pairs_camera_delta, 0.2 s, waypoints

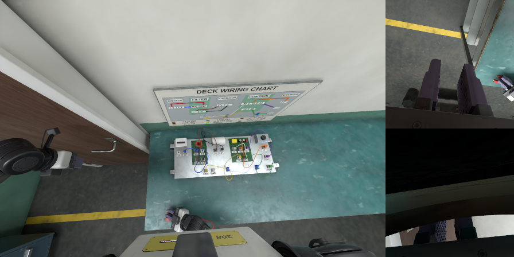R -127 465 709, -82 -3 57, -27 90 -35, 13. L -458 134 500, 0 36 93, 100 -6 2, 24. Base. Head -4 69. Camera 852, 0 -36 -93

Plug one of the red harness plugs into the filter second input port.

R: position x=+0 y=+1 z=+3 rotation rx=-0.1 ry=+0.2 rz=-0.2 grip=-13 | L: position x=+0 y=-1 z=+0 | base forward=+0 left=+0 turn_left=+0.0
